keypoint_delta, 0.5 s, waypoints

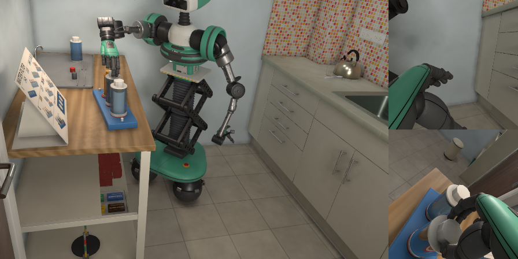R -311 497 1416, 0 100 -1, 40 0 -92, 40, tips 15 19 124, 24 74 125, 6 74 125, -10 40 65, -21 39 59. L 373 1023 1927, 65 55 53, 27 48 -83, 96, tips 15 12 123, 21 -106 124, 4 -106 125, -13 -107 122, -28 -104 102. Base. Camera 1532, 6 47 88, 99 -12 0

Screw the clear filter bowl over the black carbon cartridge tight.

R500501500502500478503500520t501519496i499491498m500492497r500500497l501501497 L500500500 B500500500
